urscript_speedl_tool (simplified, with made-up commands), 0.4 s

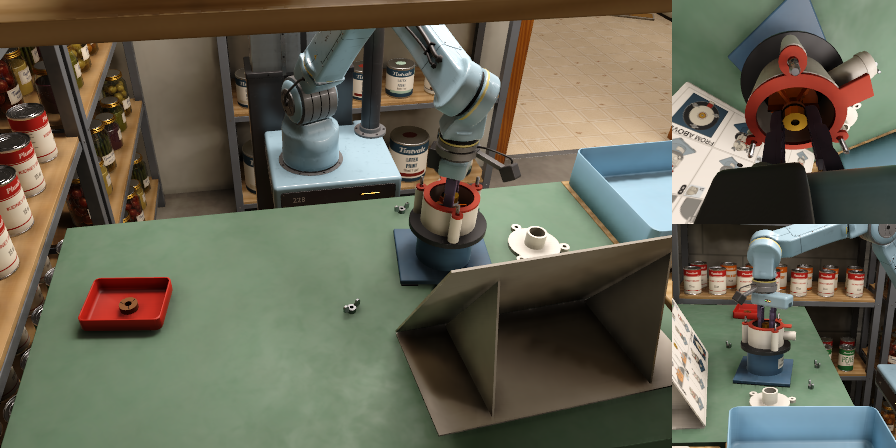R 197 578 830, -1 100 0, 38 0 93, 22. Base. Camera 721, 0 61 79, 100 -1 0

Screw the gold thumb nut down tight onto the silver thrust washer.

speedl(in_tool([0.001, 0.001, 0.000, -0.01, 0.00, 0.00]), a=5)
rq_move(123)
set_base([0.000, 0.000, 0.000])
